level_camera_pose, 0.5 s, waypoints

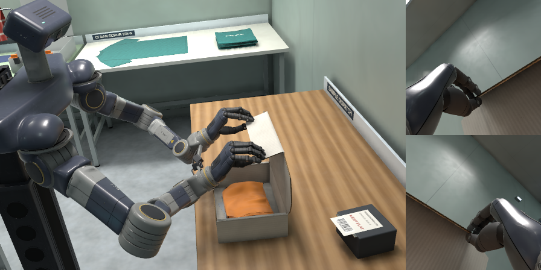R 95 592 977, 99 10 5, 9 -100 1, 2, tips 15 37 124, 19 53 125, 2 54 125, -14 51 122, -27 49 110. L 87 593 1185, 100 9 5, -9 100 -1, 1, tips 16 -37 124, 23 -54 126, 4 -54 126, -13 -47 122, -27 -49 110. Base. Camera 860, -5 47 88, 99 10 0
R524648494599510505509400501002t500500500i500500500m500500500r500500500l500500500 L522648546600509505491600499001t500500500i500500500m500500500r500500500l500500500 B500500500

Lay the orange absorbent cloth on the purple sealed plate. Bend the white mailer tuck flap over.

R524649494599511505511401500024t500491500i501515500m501514499r501516499l500516500 L522649546599510505490599499025t498509500i499483498m500485499r500484500l500486500
